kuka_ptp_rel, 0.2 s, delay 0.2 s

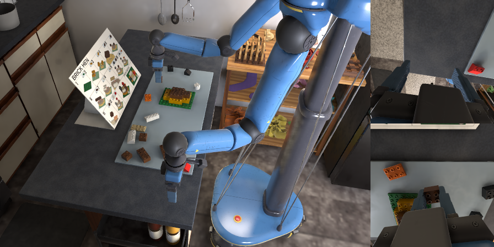R joints -7 28 73 0 -100 -4, 600 -155 980, 1 0 -100, 19 -98 0, 30. L joints 40 8 106 0 -113 -40, 380 469 998, 0 0 -100, 0 -100 0, 94. Torso joints 820. Base. Camera 251 1058 1910, 12 -70 -71, -98 -19 2

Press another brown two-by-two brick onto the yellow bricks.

R: PTP_REL {A1 -3.34, A2 -2.40, A3 3.57, A4 -0.01, A5 -1.28, A6 7.93}
R: GRIP(0.1)
L: PTP_REL {A1 -0.12, A2 0.00, A3 0.02, A4 -0.05, A5 -0.02, A6 0.11}
